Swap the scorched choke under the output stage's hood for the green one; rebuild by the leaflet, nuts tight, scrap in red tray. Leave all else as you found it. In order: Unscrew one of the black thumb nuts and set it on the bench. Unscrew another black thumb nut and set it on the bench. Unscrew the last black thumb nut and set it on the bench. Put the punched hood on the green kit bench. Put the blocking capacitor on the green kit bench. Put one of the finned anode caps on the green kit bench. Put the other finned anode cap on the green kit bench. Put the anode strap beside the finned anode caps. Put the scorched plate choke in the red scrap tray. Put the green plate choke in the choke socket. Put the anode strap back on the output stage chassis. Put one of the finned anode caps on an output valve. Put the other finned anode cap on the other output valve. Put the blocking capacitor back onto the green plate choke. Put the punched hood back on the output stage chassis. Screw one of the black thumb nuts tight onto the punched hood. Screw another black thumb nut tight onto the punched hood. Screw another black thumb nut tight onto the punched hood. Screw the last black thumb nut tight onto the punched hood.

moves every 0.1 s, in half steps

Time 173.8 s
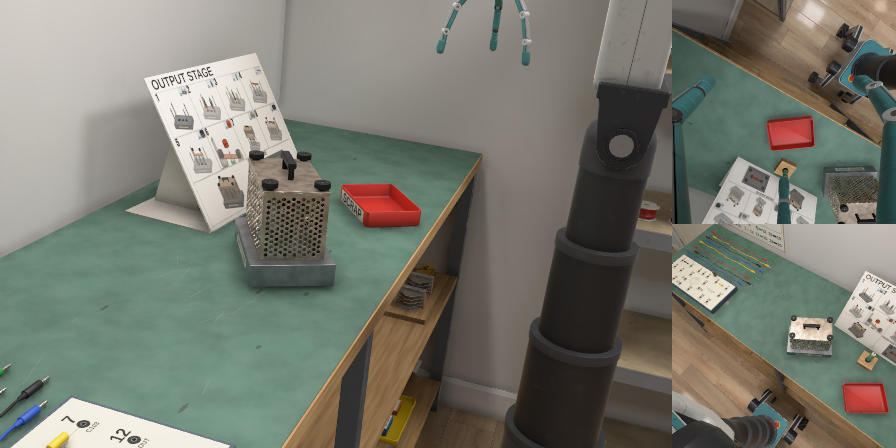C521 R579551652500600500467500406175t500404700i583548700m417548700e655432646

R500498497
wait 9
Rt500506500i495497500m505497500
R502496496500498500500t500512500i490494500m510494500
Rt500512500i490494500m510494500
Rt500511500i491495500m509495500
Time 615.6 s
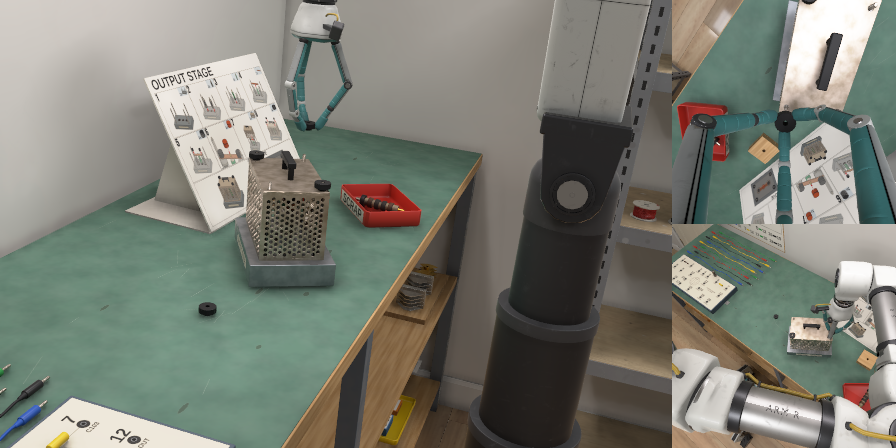C521 R493580585500600500401500512019t500485698i515509699m487508699e578493608

Ri478489491
hold
hold
R499520498
R497542500
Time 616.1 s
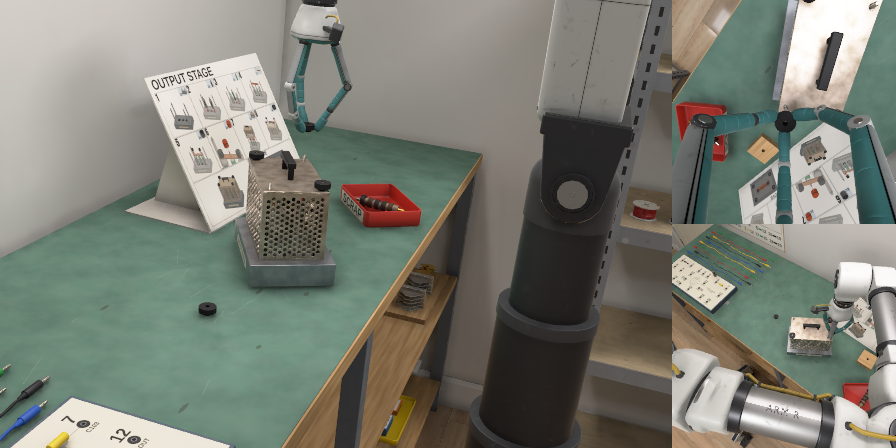C521 R493582585500600500401500512019t500485698i515509699m487508699e578494608

R497558500
R499558498
R500548497
R502536496
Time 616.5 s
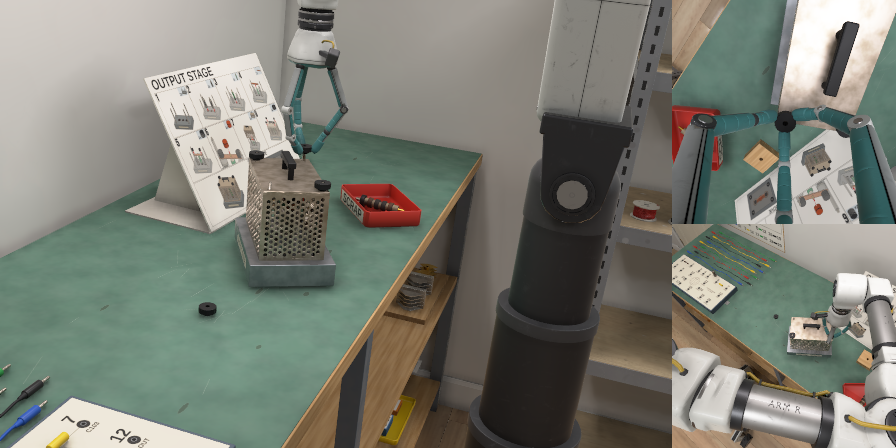C521 R493591585500600500401500512019t500485698i515509699m487508699e576497608

R502520496
hold
hold
hold
R502498499500546500500
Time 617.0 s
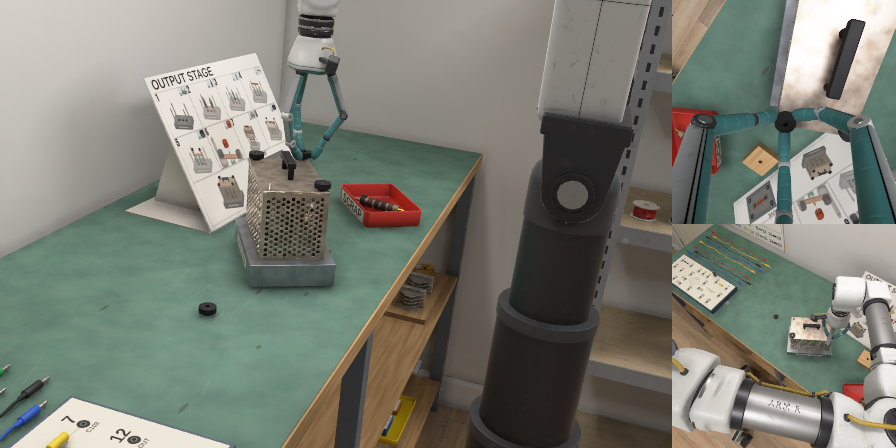C521 R493593585500600500401500512019t500485698i515509699m487508699e576498608

R502498499500590500500
R503498497500626500500
R504500499500636500500
R504500499500640500500e506500501
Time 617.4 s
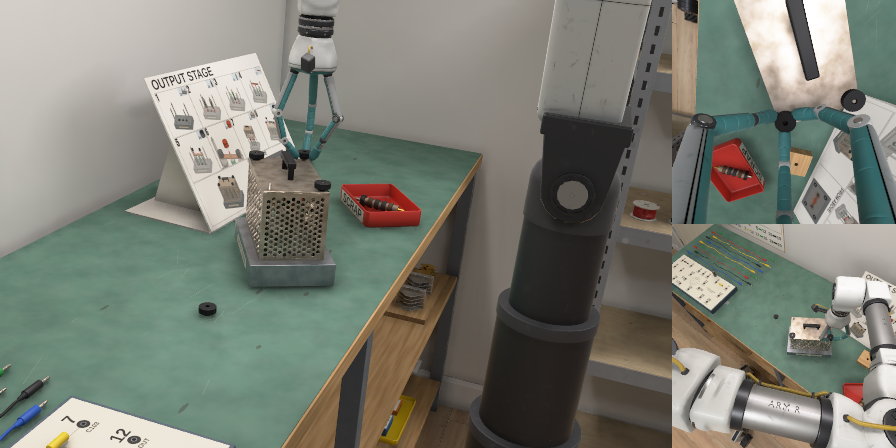C521 R493593585500600500424500566019t500485698i515508699m488508699e576498608

R504498499500640500500
R506498498500640500500
R506498498500640500500i477492491m518492493
R506500498500640500500
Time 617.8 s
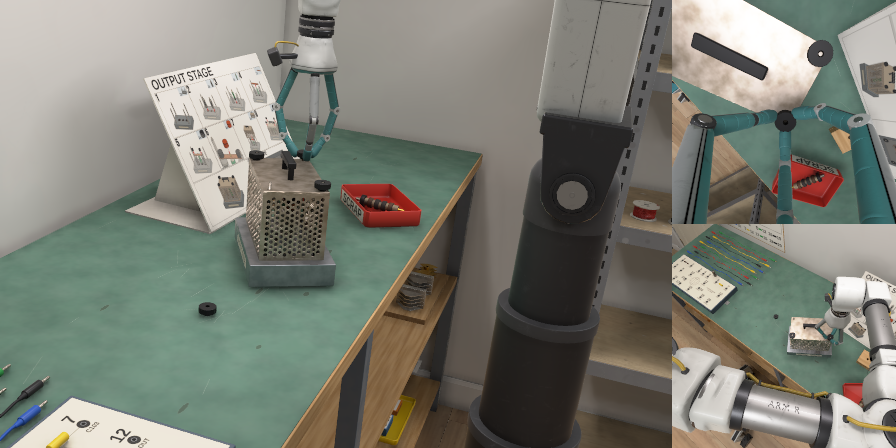C521 R493593585500600500496500600019t500485698i516507699m489508698e577499608

R506500498500640500500
R507500497500640500500e503498500
R507498497502640499500
R507498497502640499500t501512496i475493491m517491493
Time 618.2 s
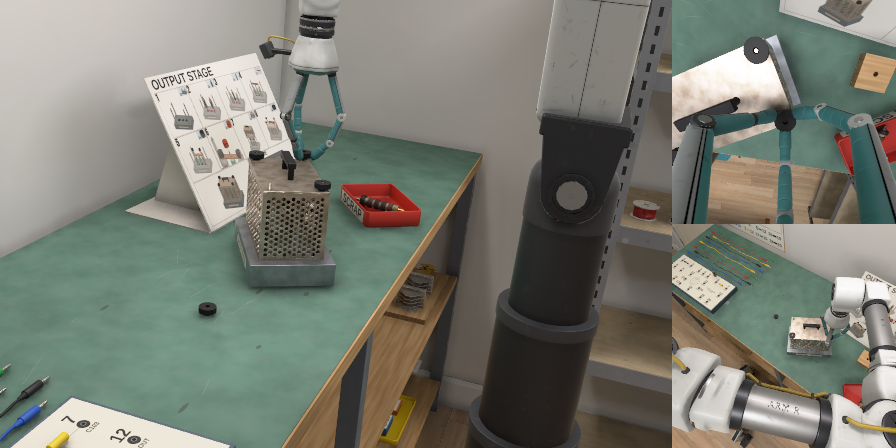C521 R493593585499600500570501572019t500484698i516507699m489508698e577499608

R506500495500640500500
R506500495500640500500
R506500495499640498500
R506500495499640498500t501513496i475492490
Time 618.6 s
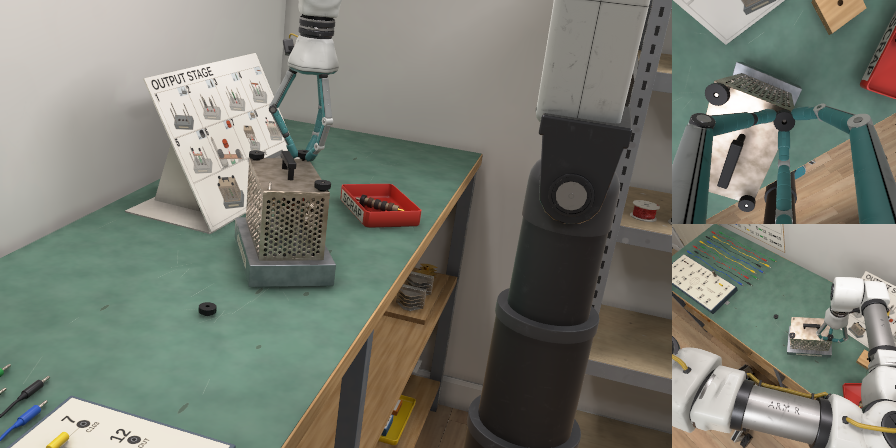C521 R493593585499600500600501498019t500483698i515507699m488507698e577500607

R505498493499640498500e500500500
R505498493499640498500
R505498493499640498500
R503500495499640498500
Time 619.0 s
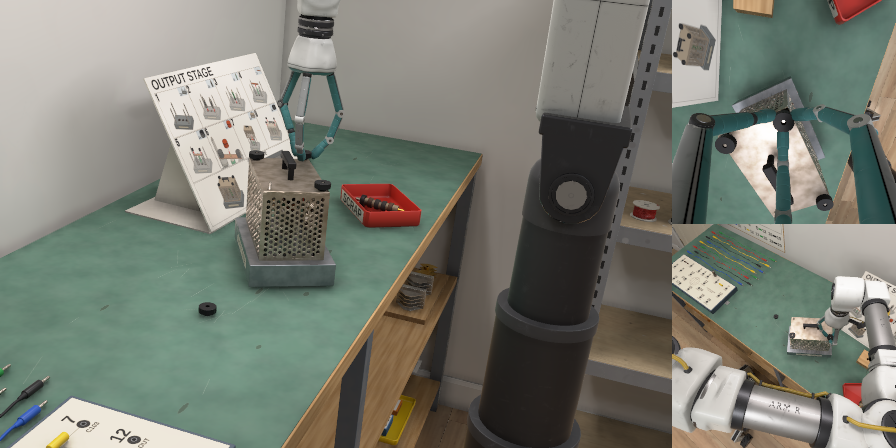C521 R492593585499600500567501426019t500483698i514507698m487506699e577500607

R503500495500640500500
R502498493500640500500
R502498493500640500500t501513496i478491492m520494493
R502498496499640498500e500502500
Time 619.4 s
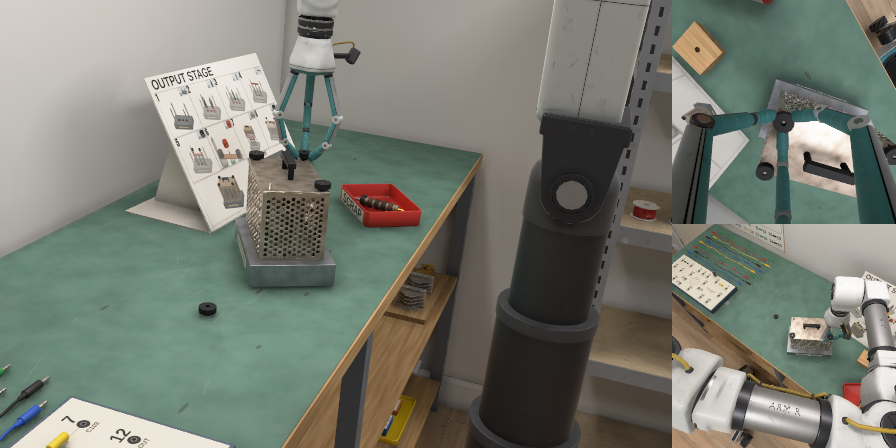C521 R492593585499600501492501400019t500483698i513508698m486506699e577501607

R502498496499640498500
R502498496500640500500t501513496i479490491
R502500496500632500500t501510497i484492494m516495495
R502498496500596500500t500503499i494497498m505498498
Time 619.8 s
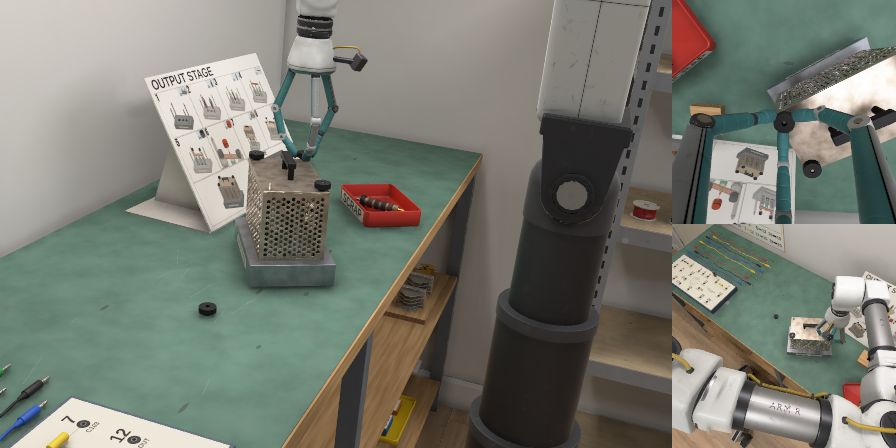C521 R492593585500600501423500437019t500484698i514508698m486507699e576502607

R502498496498554501500t500499500i500501500m499500500
Rt500498500i501501500m499500500
Rt500498500i501501500m499501500
Rt500498500i502501500m498501500
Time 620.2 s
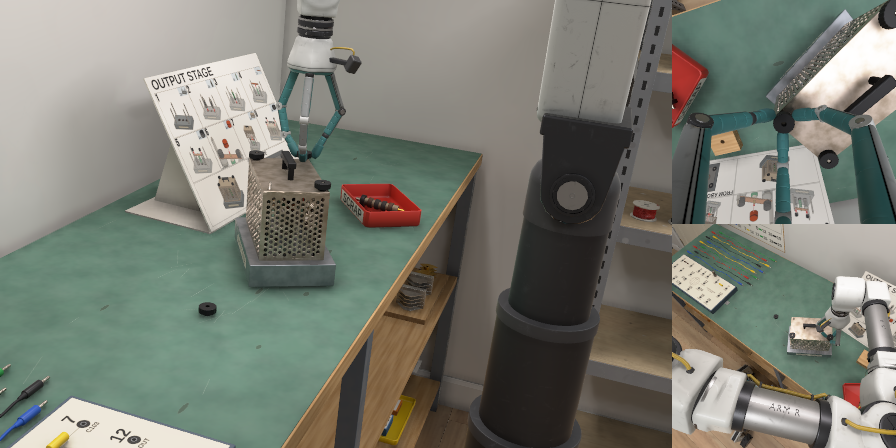C521 R492593585499600500410499457024t500481698i515509698m484508699e577502607

Rt500494500i505503500m494504500
Rt500494501i506503501m494505500
hold
R502498499500476500500i503501501
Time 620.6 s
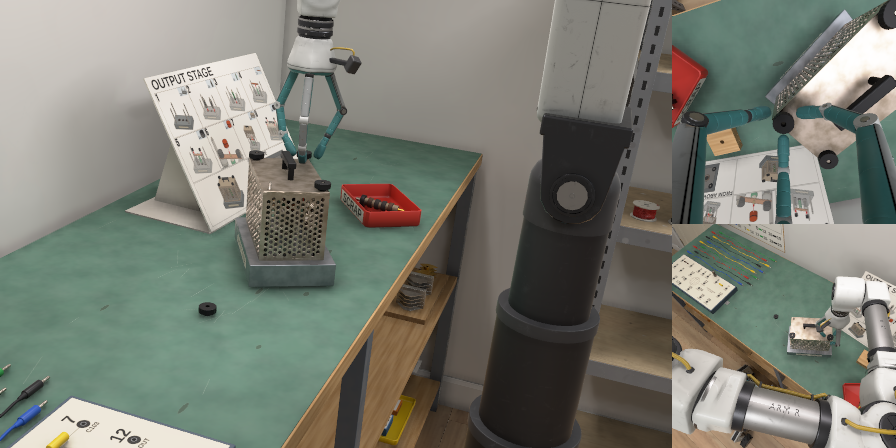C521 R492594585499600500410499457037t500475699i521512699m478512699e577502607

R502498499502432499500
R500498497502392499500e498492501
R502496496500370500500
R502496496500364500500t500499500
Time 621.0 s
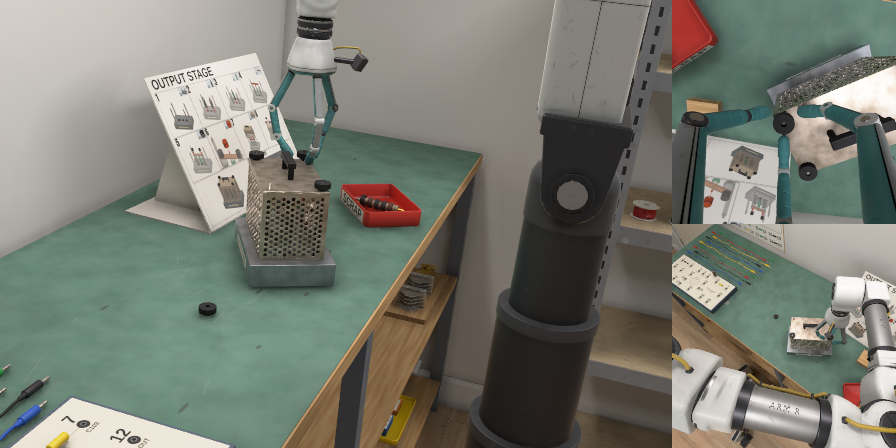C521 R492594585500600500442500419038t500475699i522513699m477513699e576501607

R503496497500362500500
R502496496500360500500
R500496497500360500500
R500496497500360500500
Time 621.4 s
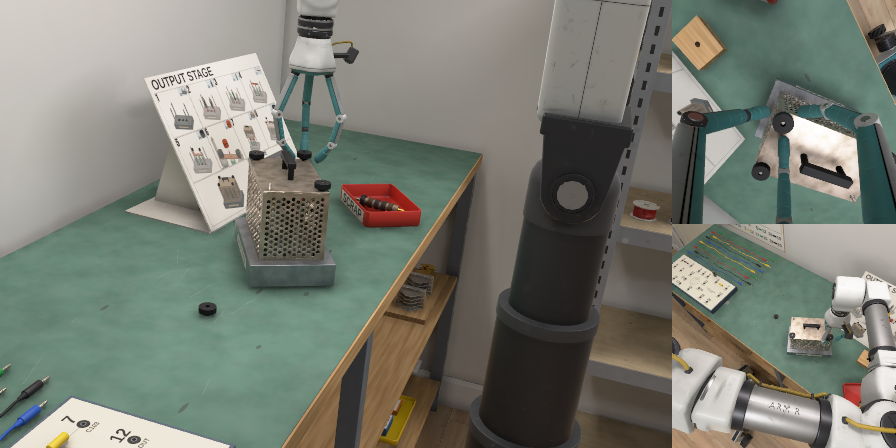C521 R493593585500600500519500402039t500474699i522513699m477513699e576501607

R500496497500360500500
R503496497501360502500e501490502
R503498497501360502500
R503496497501360502500
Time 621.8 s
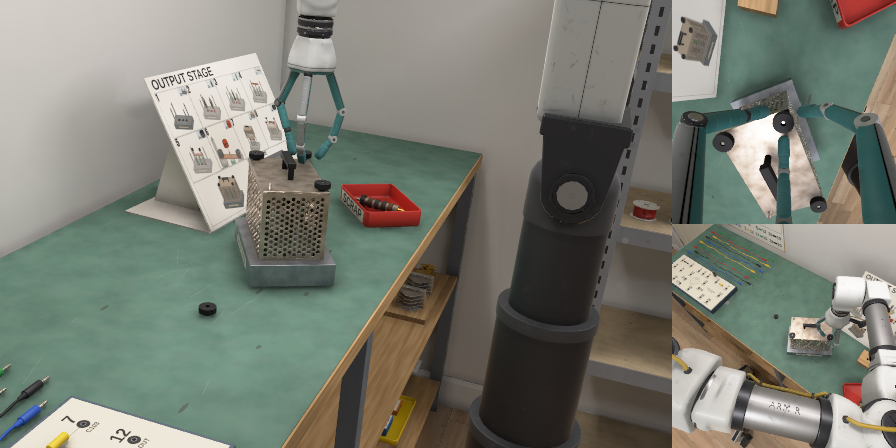C521 R493593585500600500584500446039t500474699i522513699m477513699e576500607

R502498496500360500500
R502496496500360500500
R502498496500360500500
R502496496500360500500
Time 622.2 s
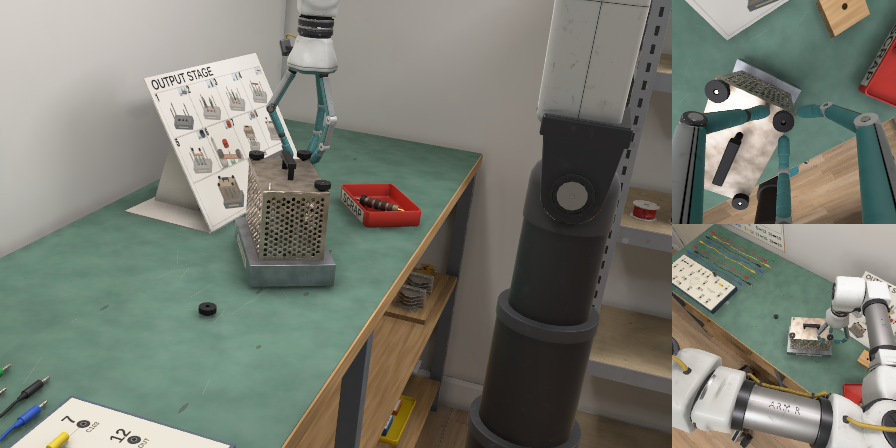C521 R493593585500600500597500525039t500474699i522513699m477513699e576500607

R502498496500360500500
R502496496500360500500e501492502
R500496497500360500500
R502496499500360500500
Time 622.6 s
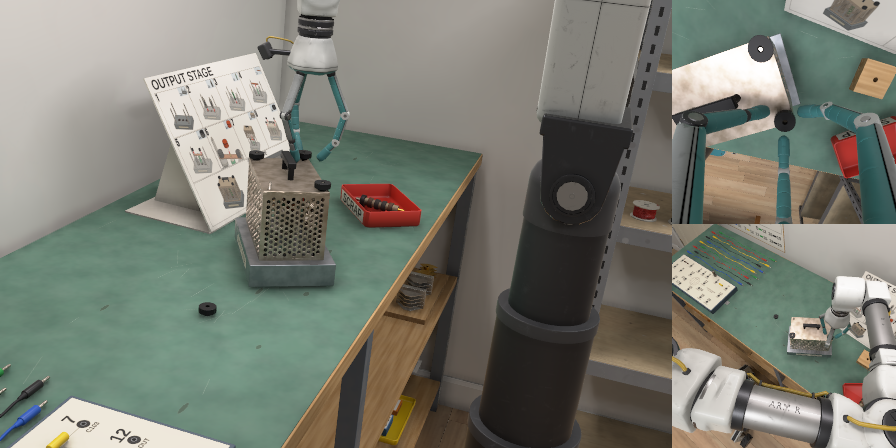C521 R493593585500600500548500588039t500474699i522513699m477513699e576499608

R503498497500360500500
R503498497500360500500
R502496496500360500500
R500496497500362500500t500504500i497498500m504498500
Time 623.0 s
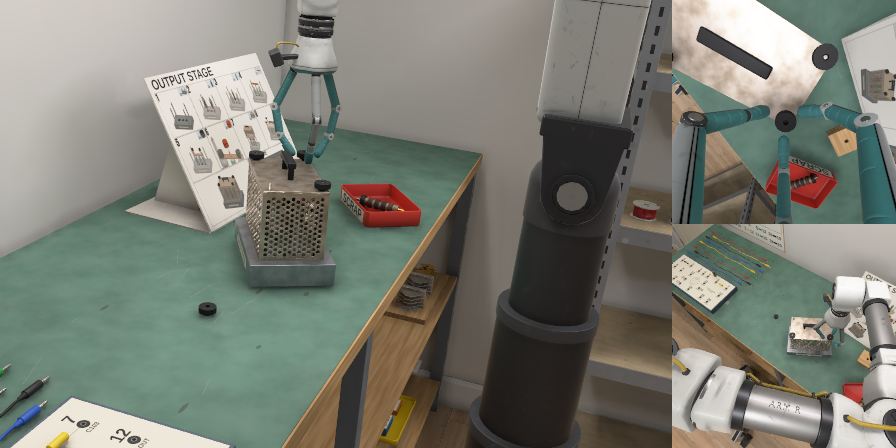C521 R493593585500600500469500595039t500474699i522513700m477513699e576499608

R502496496500362500500t500505499i493496498m506497499e501490502
R503498497500360500500t500501500i498499500m501500500
R503496497500360500500t500502499i497498499m503498499
R502496496500384500500t500508498i491495497m509495497
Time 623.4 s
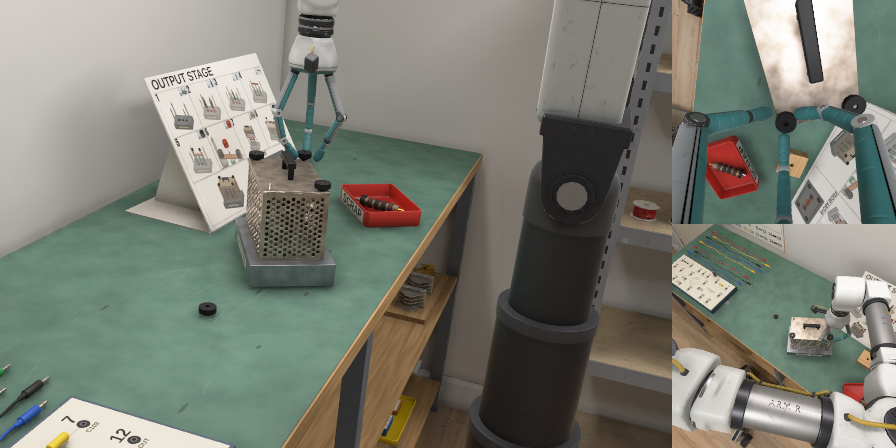C521 R493593585500600500410500543032t500477699i518511699m481511699e576497608

R502496496500426500500t500515496i482489494m518489494
R500498497t500518494i477487490m522487491
R502498496500488500500i478487491
Rm522491492
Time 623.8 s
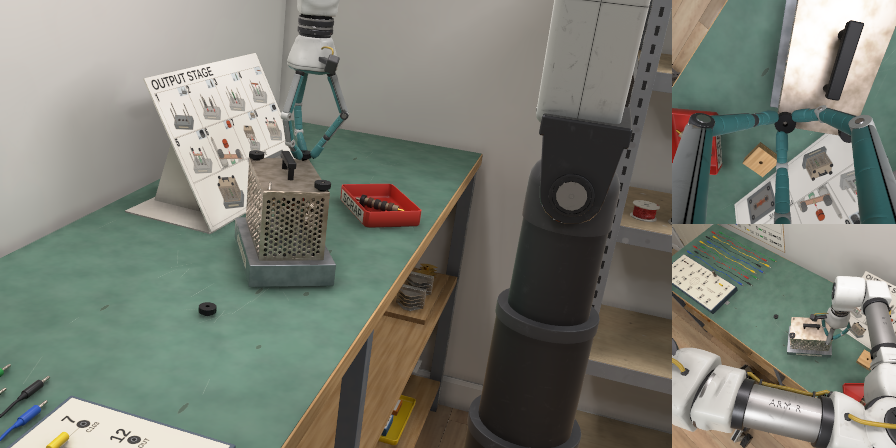C521 R493593585500600500401500512019t500486696i514509698m484506697e576497608

Ri479486491m522492492
hold
Ri480486491
R502496496500508500500
R502496496500546500500
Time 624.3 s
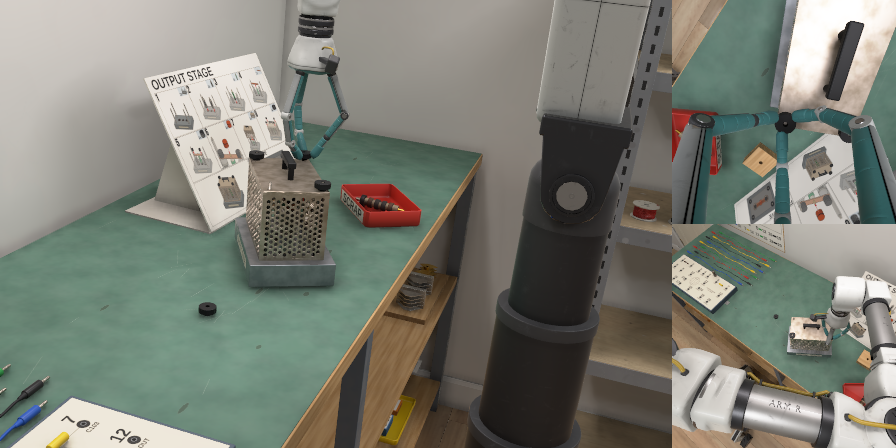C521 R493593585500600500401500514019t500486696i514509698m485506697e576497608

R502496496500590500500
R502496496500622500500
R502496496500634500500
R502496496500638500500i477488491
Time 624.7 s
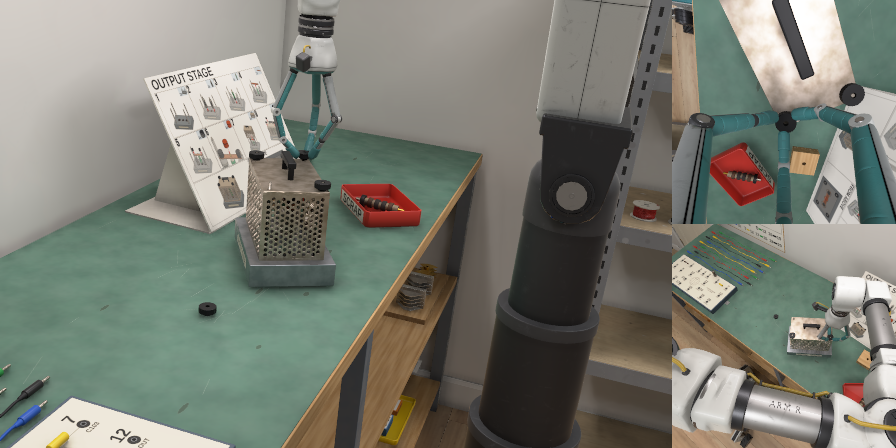C521 R493593585500600500431500573019t500486696i516507698m486508697e576498608

R502498496500640500500e503498500
R503498497500640500500i476489490m519490492
R502498499502640499500
R502498499502640499500i475490490m518489492
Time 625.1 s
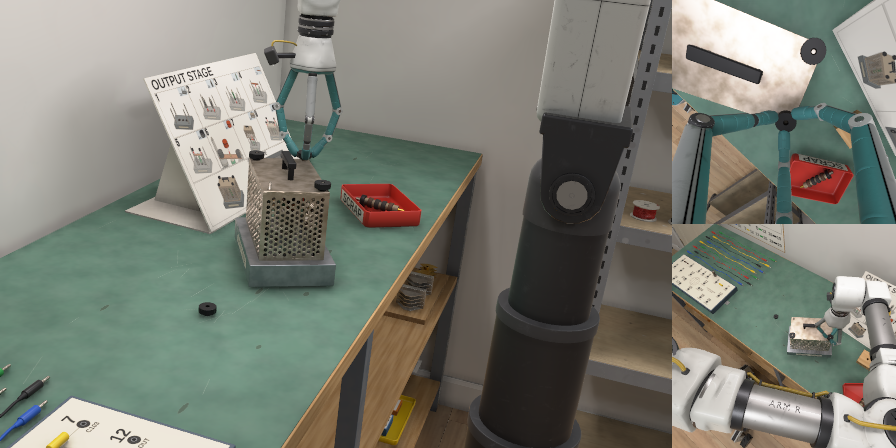C521 R493593585500600500506500600019t500486696i516507698m487508697e576498608

R503496497502640499500
R503496497500640500500
R504498499500640500500t500512496i474491490m518491493
R504498499500640500500
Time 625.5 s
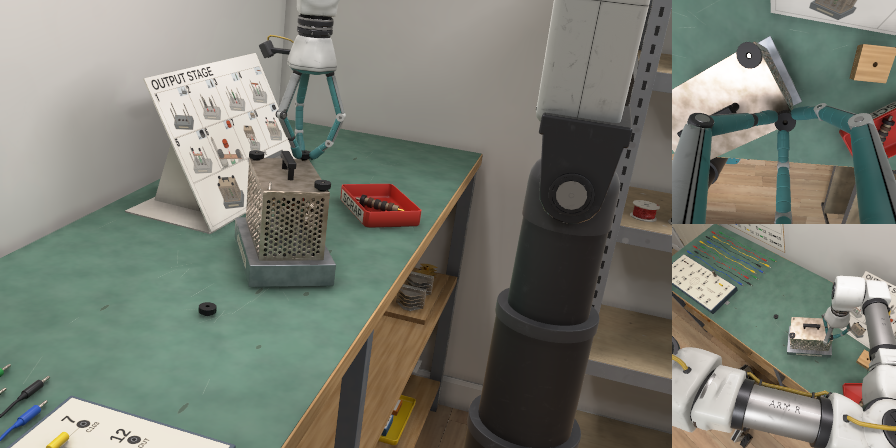C521 R493593585500600500577500564019t500485697i516507698m487507697e576499607

R506498498500640500500e503498500
R506498498502640499500
R506496498502640499500i475493490
R506498498500640500500
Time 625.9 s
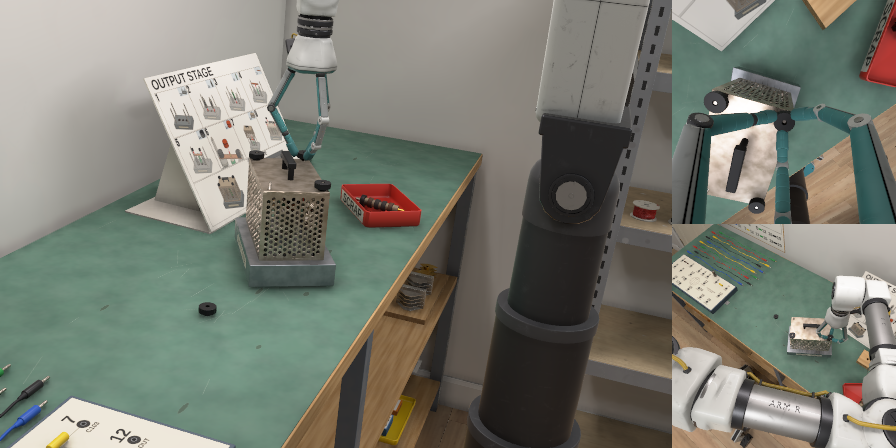C521 R492593585500600500599500488019t500484697i515507698m486505697e576499607

R506498498500640500500
R507498497500640500500
R506496495500640500500t500514496i478492492
R506498495500640500500e503500500
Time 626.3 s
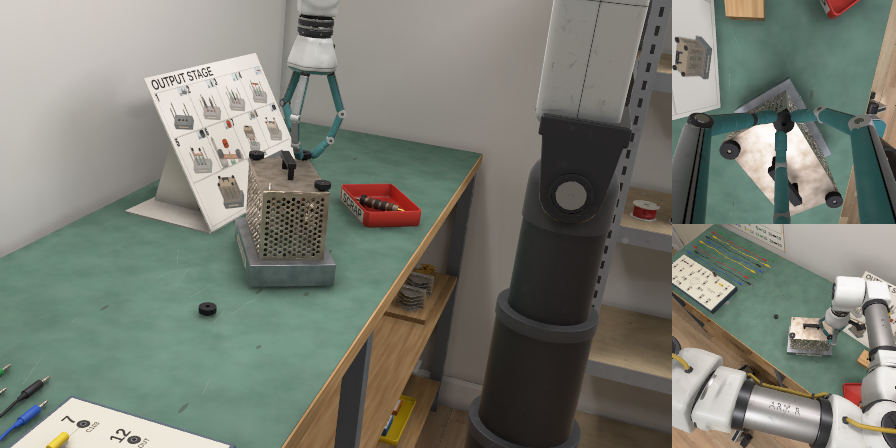C521 R492593585499600500560501420019t500484697i513508697m484504697e577500607

R506496495500640500500e500498500
R505496496499640498500i480491492m522495492
R503498495499640498500
R503498495499640498500i480489492
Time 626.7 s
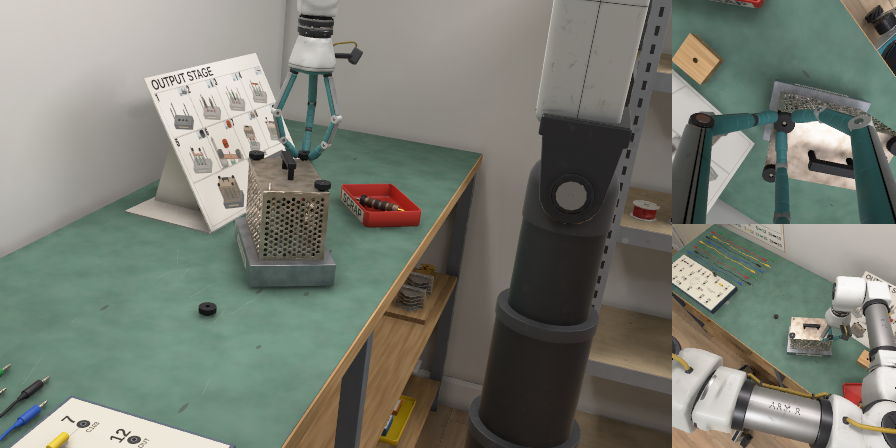C521 R493593585500600500482500402019t500485697i513509698m484505698e577500607

R505498493500640500500
R505496493500640500500
R505498493500634500500t500509497i484491494m517495494
R503498495500596500500t500503499i494497498m506498498
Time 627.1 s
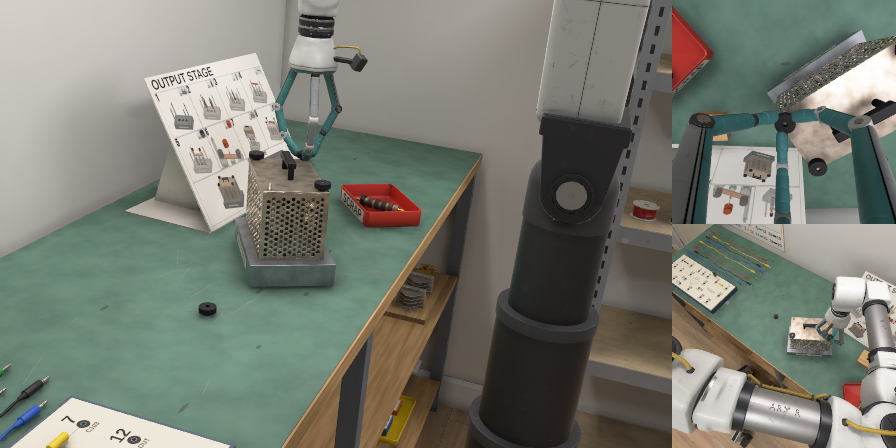C521 R493593585500600500417500444019t500486697i513509698m484506698e577501607

R503498495500554500500t500499500i501500500m500499500
Rt500498500m499500500
R502498496t500498500i501501500m499500500
Rt500497500i502501500m499500500
Rt500497500i503502500m498501500
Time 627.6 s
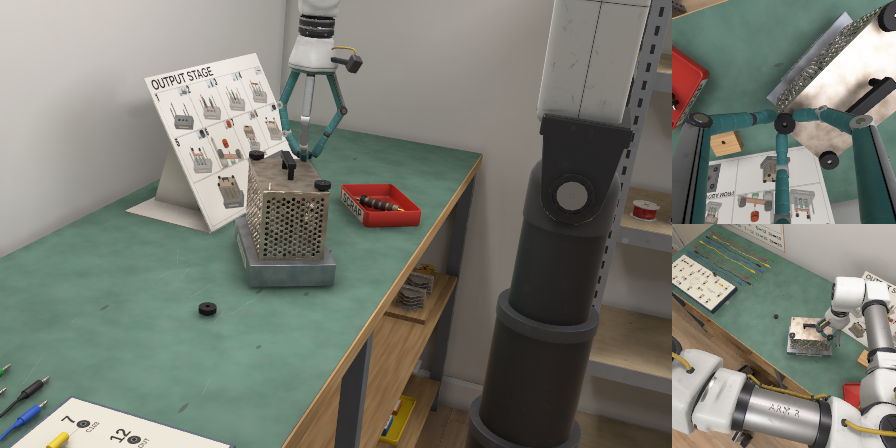C521 R493593585500600500410500457024t500483697i515510698m481507698e577502607

hold
hold
R500496497500454500500t500497501i503501500m498502500e501492502
R500496497500410500500t500496502i503501501m498503501
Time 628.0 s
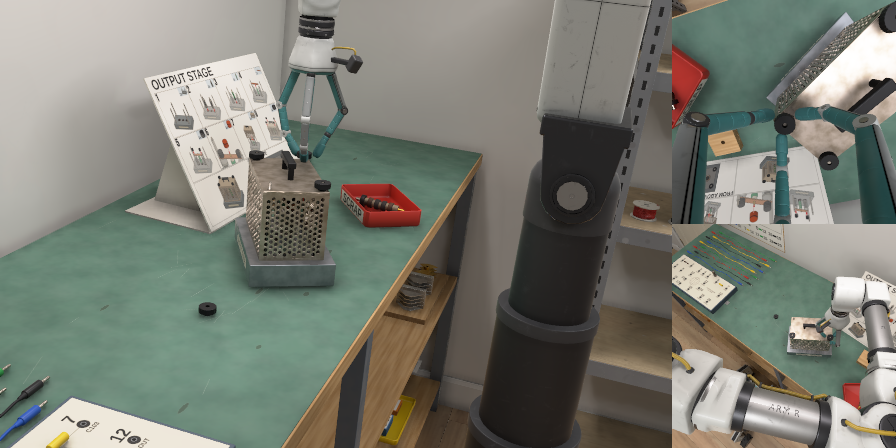C521 R493593585500600500412500452030t500480697i518512698m479509698e577502607

R500496497500374500500t500495502i504501501m498504501
R502498496500364500500
R502498496500360500500t500498501
R502498496500360500500
